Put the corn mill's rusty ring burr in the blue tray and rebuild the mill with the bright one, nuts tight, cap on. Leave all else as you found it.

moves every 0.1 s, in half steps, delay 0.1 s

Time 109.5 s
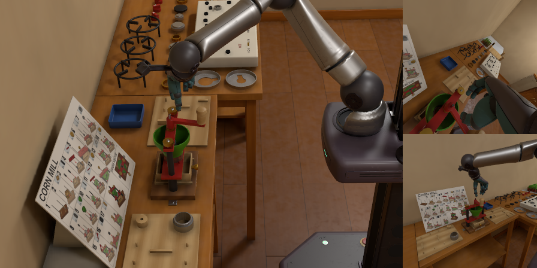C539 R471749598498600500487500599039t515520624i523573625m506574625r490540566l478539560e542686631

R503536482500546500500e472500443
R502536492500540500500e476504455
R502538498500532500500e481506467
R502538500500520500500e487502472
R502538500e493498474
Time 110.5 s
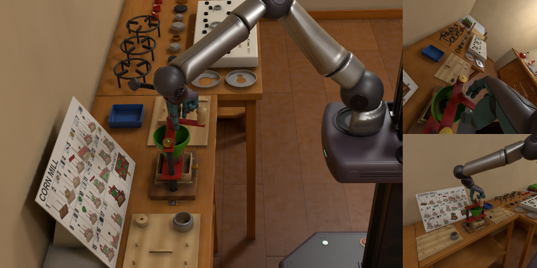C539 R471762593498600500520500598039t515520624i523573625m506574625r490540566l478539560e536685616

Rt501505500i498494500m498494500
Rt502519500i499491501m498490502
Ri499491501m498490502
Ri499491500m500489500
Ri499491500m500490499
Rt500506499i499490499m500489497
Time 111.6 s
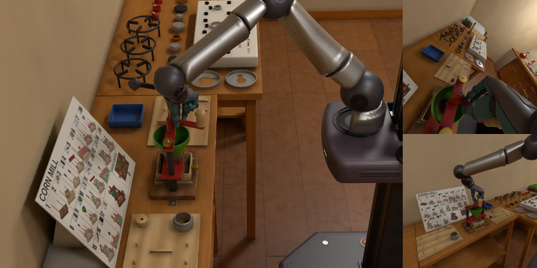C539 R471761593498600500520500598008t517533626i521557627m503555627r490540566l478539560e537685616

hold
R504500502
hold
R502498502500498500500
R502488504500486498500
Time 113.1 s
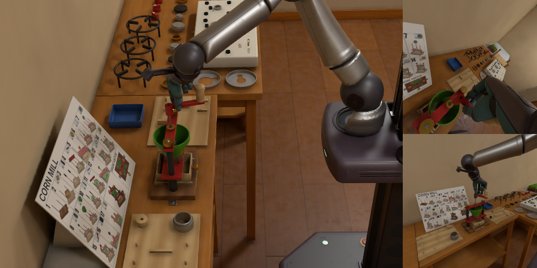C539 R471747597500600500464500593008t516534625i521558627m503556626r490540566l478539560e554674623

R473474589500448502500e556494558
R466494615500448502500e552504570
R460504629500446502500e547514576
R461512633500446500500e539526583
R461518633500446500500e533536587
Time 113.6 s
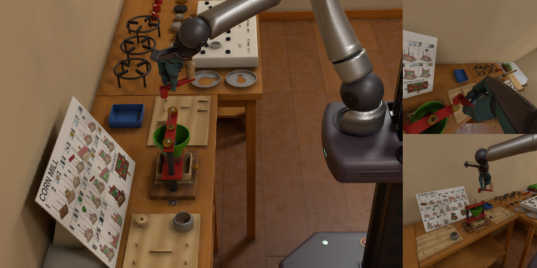C539 R465744615500600500435500576008t516534625i521558627m503556626r490540566l478539560e564674636

R462528625500446502500e525548589
R466540617500446502500e519558591
R470556603500446502500e513568590
R475572589500446502500e507578588
R480596571500446502500e501586584
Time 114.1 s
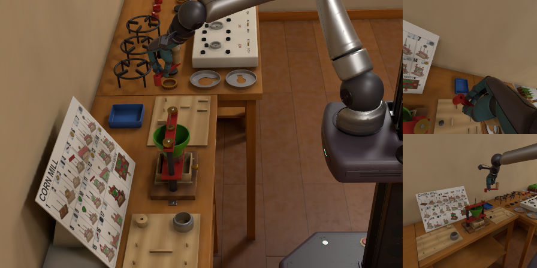C539 R457751638501600500412501547008t516534625i521558627m503556626r490540566l478539560e567686654

R484614553500448502500e497594580
R491630532502450502500e492598572
R497642518502452502500e488602566
R500648506500454502500e486604559
R502648502500456502500e486608553
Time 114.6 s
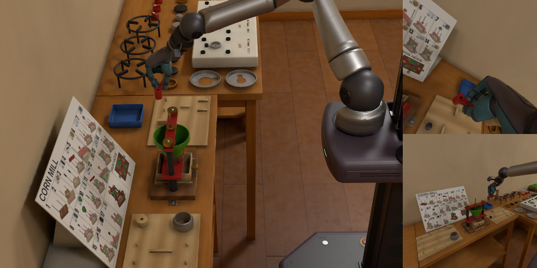C539 R454771647501600500402501518008t516534625i521558627m503556626r490540566l478539560e566700665

R502642500500458502500e486610545
R502630498500462502500e487606536
R502608498500472500500e487586524
R504586498500482500500e486564514
R502564496e490544508
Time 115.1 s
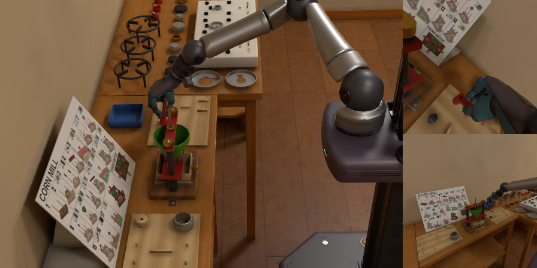C539 R454800647500600500401500490008t516534625i521558627m503556626r490540566l478539560e563723674

R502548498
R502530498
hold
hold
hold
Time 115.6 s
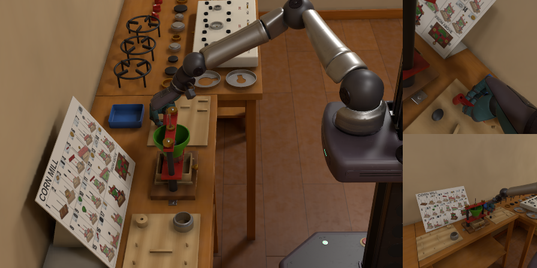C539 R454808647500600500401500487008t516534625i521558627m503556626r490540566l478539560e562726675

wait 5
Rt498503499i500494498m501500499
Rt500499500i500499500m500499500
Rt500498500i499502500m499502500
R502496498t500497500i499505500m499503500
R502478498t500492499i499512499m500510499
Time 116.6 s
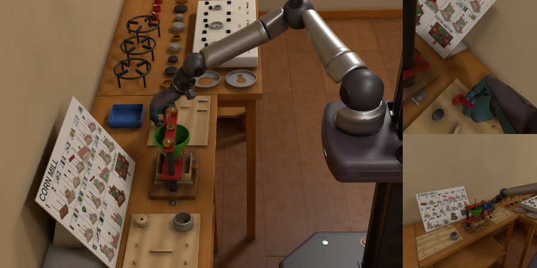C539 R454808647500600500401500487013t516531626i520559627m502558626r490540566l478539560e562726675

R500452498t500485498i501518498m502517499
R500422498t500490499i502512499m502513500
R502400498i503505500m503507500e518460495
R502380498t499500500i502500500e520454493
R502366498i502499500m502500500e522450491
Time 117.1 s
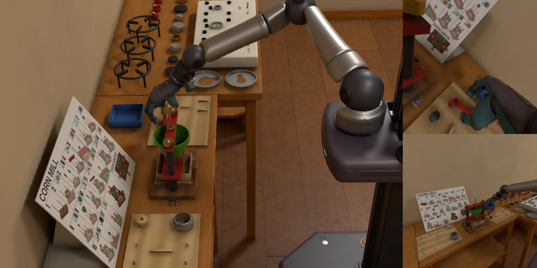C539 R454797647500600500401500487041t515519624i522575626m505574626r490540566l478539560e565720674

R504358494t500501500e520444487
R506356488e517440483
R511358474500502500500e517434477
R516364455500504500500e517428471
R526382429500510500500e517420463
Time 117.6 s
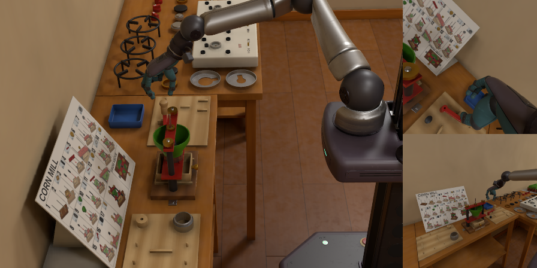C539 R455773646500600500401500488040t515520624i524574626m506574626r490540566l478539560e568711672

R533406407500514500500e516414455
R540438385500516500500e512412448
R544466374500518500500e508414440
R544494372500518500500e500424438
R540518385500516500500
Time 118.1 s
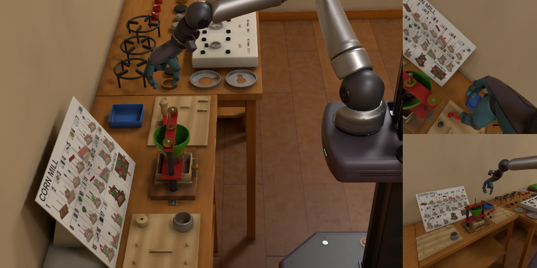C539 R460756629500600500400500496040t515520624i524574626m506574626r490540566l478539560e571694663

R531540417500512500500
R520556449
R511558478
R506552490
R504534496
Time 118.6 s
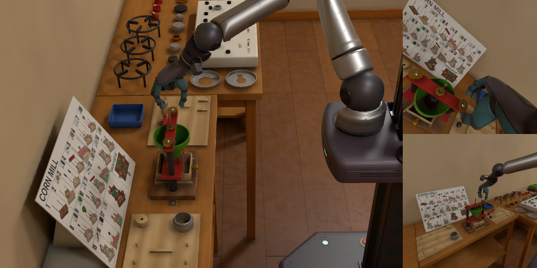C539 R466763613500600500400500504039t515520624i524574626m506574626r490540566l478539560e569686655

hold
hold
R502502500
hold
hold
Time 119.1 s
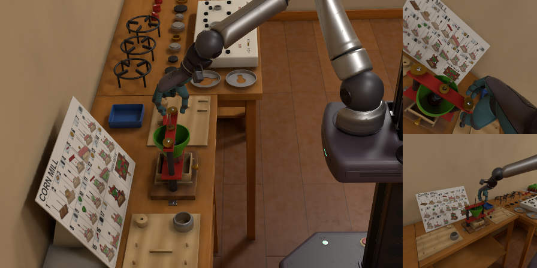C539 R466767613500600500400500504039t515520624i524574626m506574626r490540566l478539560e567686655

Re498510508
Re495530526
Re492552544
Re488572556
Re484584559
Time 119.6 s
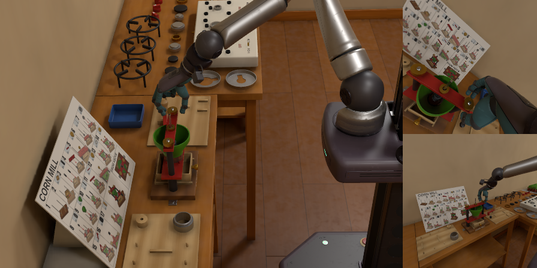C539 R466767613500600500400500504039t515520624i524574626m506574626r490540566l478539560e567690658

Re482594557
Re482598553
Re480602547
Re479598539
R502498500
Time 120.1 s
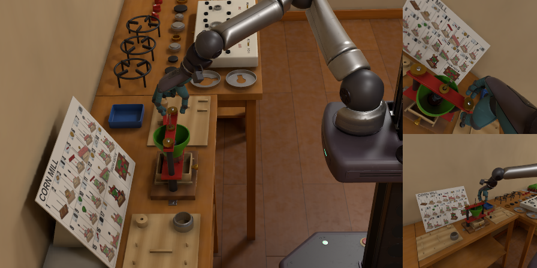C539 R466767613500600500400500504039t515520624i524574626m506574626r490540566l478539560e564707668

hold
hold
hold
hold
R488498486e480506493
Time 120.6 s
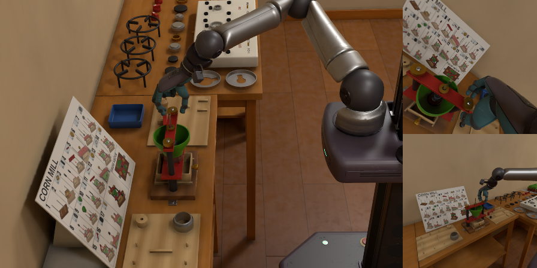C539 R466767613500600500400500504039t515520624i524574626m506574626r490540566l478539560e562715671

R475498477e465506485
R469498481
R472500495
R484500513500502500500
R495500520t500504500
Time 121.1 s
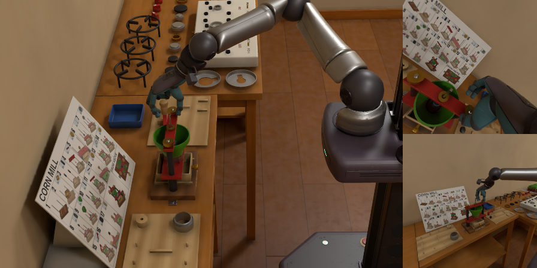C539 R461767610500600500400500504044t515515625i524574626m506574626r490540566l478539560e557716669

R497498528t499507500
R495498532t497510499
R489500530t495511499
R483500527t491513498
R477500519t489516498e490514500
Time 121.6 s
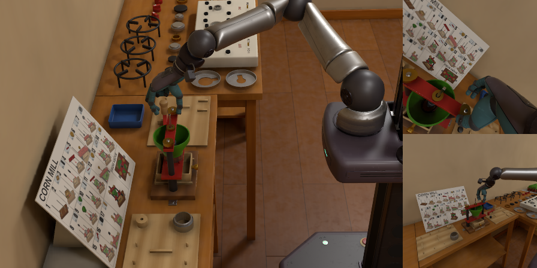C539 R461767614500600500400500504050t522509625i524574626m506574626r490540566l478539560e558717670

R472500509t489521498
R474498493t495524497
R481498477t502519497
R493496468t505510498
R505496468t506503500
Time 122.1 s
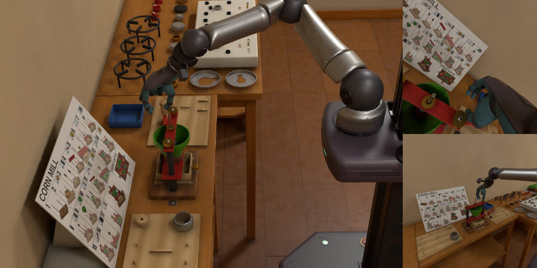C539 R456767615500600500400500504028t509531622i524574626m506574626r490540566l478539560e556718669

R513496474t505496502
R519498479t505492503
R524500489t504489503
R528500499t503486503
R526502511t501483503
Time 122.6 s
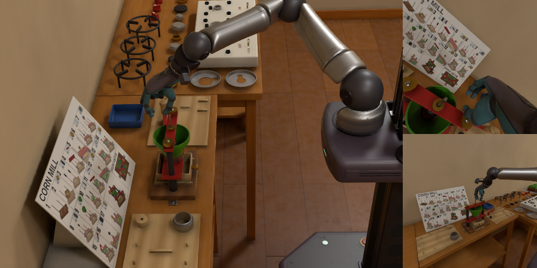C539 R458766610500600500400500504025t519534622i524574626m506574626r490540566l478539560e555716668

R523502523t498480503e523508515
R513502532t494479502e519514515
R505500538t490482501
R493500536t488488500
R485500529t488498500
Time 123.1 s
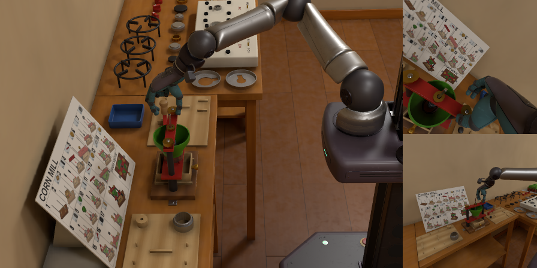C539 R461767613500600500400500505050t521509625i524574626m506574626r490540566l478539560e558717670

R478500513t491505500
R478498501t495509500
R482498487t499509499
R485496479t502512499
R491496470t505513500
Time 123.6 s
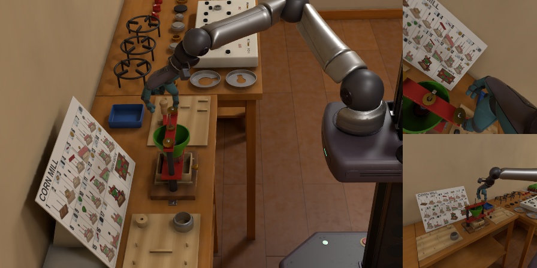C539 R457767616500600500400500505048t504511623i524574626m506574626r490540566l478539560e556717669

R499496466t510513500
R511496466t514511501
R519496467498500500500t517508501e498498498
R527498475t519502501e504500502
R529498485t519493502
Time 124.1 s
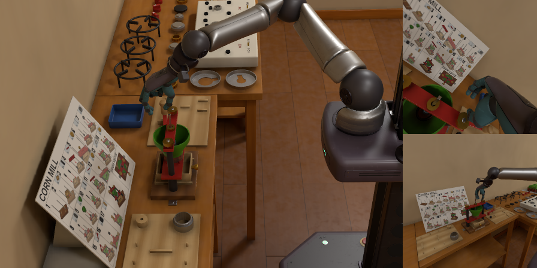C539 R457766612500600500400500504025t508534621i524574626m506574626r490540566l478539560e555716668

R528502505t513486503
R523502519t506484503
R513500530t500484503
R507500532t495486502
R509502532t492490501
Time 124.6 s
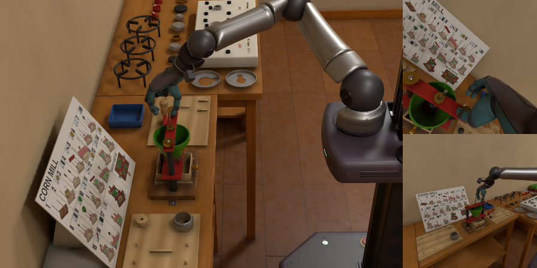C539 R461766612500600499400500504039t529520624i524574626m506574626r490540566l478539560e558716670

R519502527t490495501
R528500507t488501500e520502511
R532500485t491505500e512498506
R527498475t494506500e504498502
Rt498506500
